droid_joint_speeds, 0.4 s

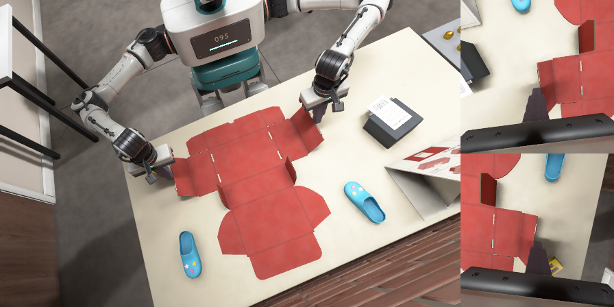R joints 93 53 -76 90 92 -107 35, 492 -317 901, 0 -1 -100, 5 -100 1, 0. L joints 111 45 -99 99 105 -94 56, 463 222 901, 0 1 -100, 6 -100 -1, 0. Torso joints 232. Base. Camera 846 -60 1673, -42 -4 -91, 27 95 -17

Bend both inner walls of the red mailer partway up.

[-0.10, 0.21, -0.18, -0.02, -0.08, 0.25, -0.24, 1.00, -0.10, 0.26, -0.16, 0.12, -0.16, 0.18, -0.17, 1.00, 0.000, 0.000, 0.000, 0.000]
